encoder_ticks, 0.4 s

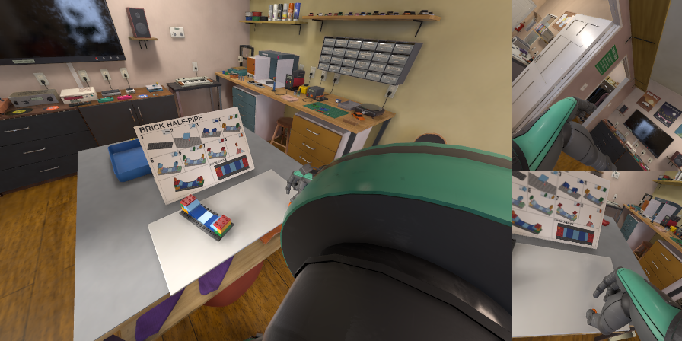R joints -44 23 56 122 61 -60 14, 259 -524 77, 20 27 -94, 81 -59 0, 13, tips 15 25 123, 16 63 124, 6 43 73, -10 41 65, -21 40 59. L joints -24 12 80 143 95 -53 50, 281 449 426, 84 -54 -2, -53 -82 -22, 96, tips 15 12 123, 21 -106 124, 4 -106 125, -13 -107 122, -28 -104 102. Torso joints 325. Base. Head -51 36. Camera 77 -68 554, 48 -63 -62, -78 -63 4
1550,2312,2686,3431,2739,1362,2208,13,15,25,123,16,63,124,6,43,73,-10,41,65,-21,40,59,1780,2181,2964,3678,3128,1445,2619,96,15,12,123,21,-106,124,4,-106,125,-13,-107,122,-28,-104,102,325,0,0,2048,1467,2462

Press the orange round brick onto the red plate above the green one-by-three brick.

1554,2282,2673,3419,2705,1387,2225,15,15,24,125,15,69,126,6,43,75,-10,40,67,-20,39,59,1781,2181,2964,3678,3128,1445,2619,96,15,12,123,21,-106,124,4,-106,125,-13,-107,122,-28,-104,102,325,0,0,2048,1468,2462
